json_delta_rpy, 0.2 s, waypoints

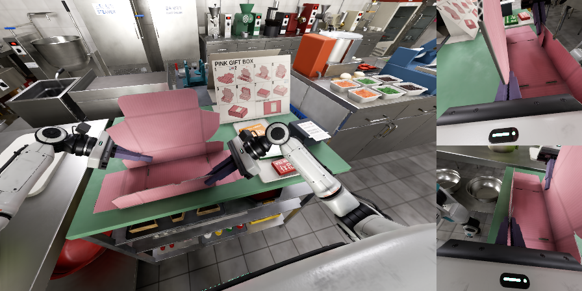R 405 -60 49, 1 78 -62, 100 -1 0, 8. L 562 140 46, -1 -83 -56, -100 2 -1, 3. Base. Head -15 46. Camera 147 -22 478, 67 -19 -72, -27 -96 0

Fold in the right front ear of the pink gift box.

{"right": {"position": {"x": 0.0, "y": 1.0, "z": 0.0}, "rotation": {"roll": 0.1, "pitch": 0.0, "yaw": 0.3}, "grip": 0.04}, "left": {"position": {"x": -0.6, "y": -1.2, "z": -1.9}, "rotation": {"roll": 0.0, "pitch": 0.0, "yaw": -0.4}, "grip": 0.01}, "base": {"forward": 0.0, "left": 0.1, "turn_left": 0.0}}
